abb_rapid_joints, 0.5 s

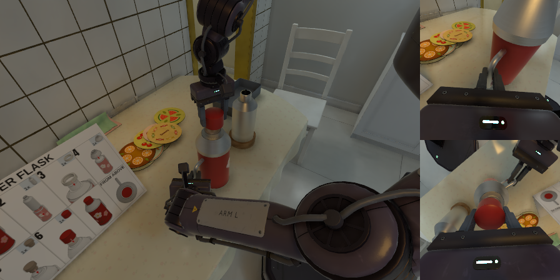R joints 106 13 -128 86 -57 17 -146, 523 -75 294, 1 0 -100, 78 62 0, 59. L joints 49 18 -83 37 -30 41 -154, 570 17 127, 13 -87 -47, -99 -14 0, 11. Torso joints 909. Base. Camera 415 413 689, 17 -70 -70, -98 -20 -4
T_ROB_R: MoveAbsJ [105.9,12.8,-127.9,85.5,-56.8,17.4,-145.8], vmax, fine, tool0;
T_ROB_R: g_MoveTo 58.6;
T_ROB_L: MoveAbsJ [49.2,17.9,-83.4,37.4,-30.3,41.1,-154.4], vmax, fine, tool0;
T_ROB_L: g_MoveTo 11.3;
Set_torso [908.6];
Set_base [0.0,0.0,0.0];

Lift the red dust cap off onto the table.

T_ROB_R: MoveAbsJ [111.7,31.3,-122.9,111.5,-63.5,9.5,-111.1], vmax, fine, tool0;
T_ROB_R: g_MoveTo 48.8;
T_ROB_L: MoveAbsJ [49.2,17.6,-83.6,36.7,-30.0,41.5,-154.6], vmax, fine, tool0;
T_ROB_L: g_MoveTo 0.0;
Set_torso [910.0];
